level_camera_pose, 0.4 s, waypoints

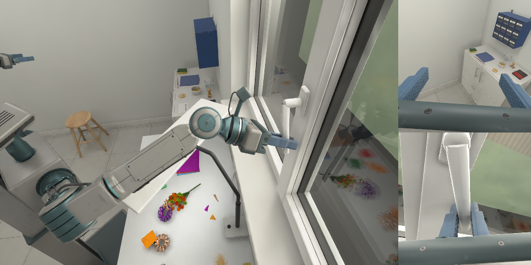R 174 388 356, 94 32 -8, 7 -41 -91, 17. L -989 392 1130, 48 30 83, 86 0 -50, 110. Camera 1849, -8 68 73, 99 11 0
R543597339594532492507459409017 L253598532548530583586500450110

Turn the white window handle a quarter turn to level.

R543590330595525481504431428000
